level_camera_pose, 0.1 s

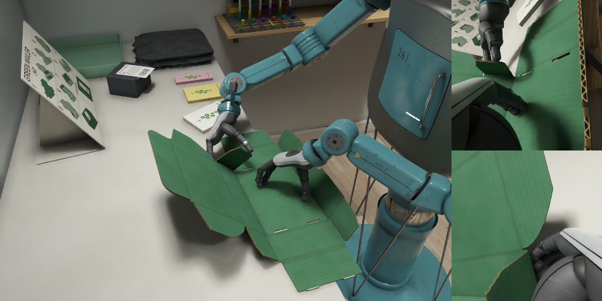R 9 674 809, 46 37 -81, -85 46 -27, 86, tips 16 -6 124, 21 95 125, 4 95 125. L 137 707 728, -11 98 -15, 86 2 -51, 96, tips 15 12 122, 21 -102 125, 4 -107 126. Base. Camera 722, -1 62 78, 100 1 0
R502669452546537419415546473086t500500500i500500500m500500500 L534677432489598485586502449096t500500500i500500500m500500500 B500500500

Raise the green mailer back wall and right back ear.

R507669453539546420408529472093t501496499i500503500m500503500 L535681431491598484586499449087t505496501i502513503
